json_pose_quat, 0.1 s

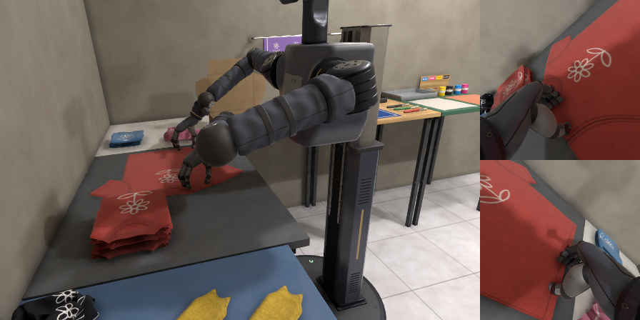R 419 -450 16, 3 0 -100, 100 1 3, 47, tips 15 16 124, 21 78 125, 4 79 125, -12 77 122, -28 79 109. L 415 -77 16, 3 0 -100, -100 -2 -3, 47, tips 15 -16 124, 21 -78 125, 4 -79 125, -12 -77 122, -27 -79 109. Base. Camera 484 847 457, -21 -90 -38, -97 25 -5
{"right": {"position": [0.419, -0.450, 0.016], "rotation": [0.011, 0.703, 0.711, 0.010], "gripper": 0.047, "thumb": [0.015, 0.016, 0.124], "index": [0.021, 0.078, 0.125], "middle": [0.004, 0.079, 0.125], "ring": [-0.012, 0.077, 0.122], "little": [-0.028, 0.079, 0.109]}, "left": {"position": [0.415, -0.077, 0.016], "rotation": [0.009, -0.713, 0.701, -0.010], "gripper": 0.047, "thumb": [0.015, -0.016, 0.124], "index": [0.021, -0.078, 0.125], "middle": [0.004, -0.079, 0.125], "ring": [-0.012, -0.077, 0.122], "little": [-0.027, -0.079, 0.109]}, "base": [0.000, 0.000, 0.000]}

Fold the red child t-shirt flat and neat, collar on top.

{"right": {"position": [0.419, -0.451, 0.013], "rotation": [0.011, 0.703, 0.711, 0.011], "gripper": 0.014, "thumb": [0.017, 0.042, 0.119], "index": [0.021, 0.065, 0.123], "middle": [0.004, 0.071, 0.124], "ring": [-0.012, 0.074, 0.122], "little": [-0.027, 0.076, 0.109]}, "left": {"position": [0.415, -0.077, 0.013], "rotation": [0.011, -0.713, 0.701, -0.010], "gripper": 0.012, "thumb": [0.017, -0.043, 0.118], "index": [0.021, -0.064, 0.123], "middle": [0.004, -0.070, 0.124], "ring": [-0.012, -0.073, 0.122], "little": [-0.027, -0.076, 0.109]}}
